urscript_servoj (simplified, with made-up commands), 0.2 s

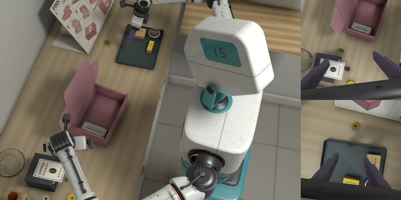R joints 99 70 -114 80 96 -60 3, 527 -493 913, 24 4 -97, 10 -99 -1, 72. L joints 89 50 -83 96 97 -75 -20, 526 175 1019, 15 -34 -93, -91 -41 0, 128. Torso joints 407. Base. Camera 83 718 2399, 14 -51 -85, -95 -30 2
right: servoj([1.7195, 1.2151, -1.9962, 1.3887, 1.6775, -1.0519, 0.0482])
right: rq_move(111)
left: servoj([1.5452, 0.8669, -1.4515, 1.6752, 1.6934, -1.3117, -0.3492])
left: rq_move(0)
set_torso([0.407])
set_base([0.000, 0.000, 0.0000])

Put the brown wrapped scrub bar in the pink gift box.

right: servoj([1.6980, 1.2157, -2.0106, 1.2005, 1.7804, -1.0453, -0.1853])
set_base([0.000, 0.000, 0.0001])
